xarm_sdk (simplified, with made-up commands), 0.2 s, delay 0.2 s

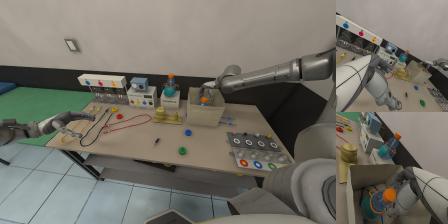R 653 -453 166, 0 0 -100, 97 24 0, 59, tips 12 13 134, 25 88 136, 7 88 135, -11 89 132. L 571 226 223, -30 -87 -39, -95 32 0, 91, tips 10 2 133, 25 -104 136, 6 -105 135, -11 -106 132. Base. Head -18 42. Camera 135 -26 609, 71 -23 -67, -31 -95 0
right.set_servo_cartesian([653.0, -453.1, 166.0, -180.0, -0.1, 103.9])
right.set_gripper_position(481)
right.move_thumb(12.5, 13.3, 134.0)
right.move_index(25.2, 88.3, 135.7)
right.move_middle(6.5, 88.1, 135.0)
right.move_ring(-10.9, 89.2, 131.5)
left.set_servo_cartesian([570.9, 225.8, 223.0, 179.9, -66.8, -108.7])
left.set_gripper_position(743)
left.move_thumb(10.0, 2.3, 133.4)
left.move_index(25.2, -104.2, 135.7)
left.move_middle(6.2, -104.8, 135.4)
left.move_ring(-10.9, -105.6, 131.8)
base.move(0.0, 0.0, 0.0)
head.move(-17.9, 41.9)

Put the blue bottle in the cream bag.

right.set_servo_cartesian([652.9, -453.4, 213.2, -180.0, -0.1, 103.9])
right.set_gripper_position(483)
right.move_thumb(12.1, 13.2, 133.9)
right.move_index(25.2, 88.2, 135.7)
right.move_middle(6.5, 87.9, 135.7)
right.move_ring(-10.9, 89.4, 131.5)
left.set_servo_cartesian([571.0, 225.9, 222.9, 179.9, -66.9, -108.8])
left.set_gripper_position(744)
left.move_thumb(10.1, 2.2, 133.4)
left.move_middle(6.2, -105.1, 135.3)
left.move_ring(-10.8, -105.3, 131.7)
